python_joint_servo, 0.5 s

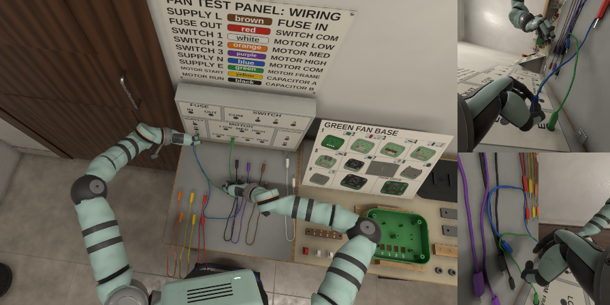R joints 86 51 -81 113 58 -37 -5, 517 12 61, 63 13 -76, -20 98 0, 10, tips 15 24 91, 15 56 92, 5 36 63. L joints 108 58 -126 70 16 53 20, 654 180 94, 46 -36 -81, 12 93 -34, 0, tips 18 -31 89, 16 -49 92, 5 -38 52. Torso joints 176. Base. Camera 223 -11 1146, 35 5 -93, 14 -99 0
right.servo_j([1.497, 0.888, -1.412, 1.979, 1.018, -0.650, -0.086])
right.gripper.move(0.010)
right.move_thumb(0.015, 0.024, 0.091)
right.move_index(0.015, 0.056, 0.092)
right.move_middle(0.005, 0.036, 0.063)
left.servo_j([1.891, 1.011, -2.206, 1.229, 0.282, 0.933, 0.357])
left.gripper.move(0.000)
left.move_thumb(0.018, -0.031, 0.089)
left.move_index(0.016, -0.049, 0.092)
left.move_middle(0.005, -0.038, 0.052)
torso.move(0.176)
base.move(0.000, 0.000, 0.000)

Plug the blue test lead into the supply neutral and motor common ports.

right.move_thumb(0.016, 0.024, 0.091)
right.move_index(0.014, 0.056, 0.092)
left.servo_j([1.877, 0.986, -2.204, 1.175, 0.271, 0.964, 0.362])
left.move_thumb(0.018, -0.039, 0.085)
left.move_index(0.017, -0.040, 0.087)
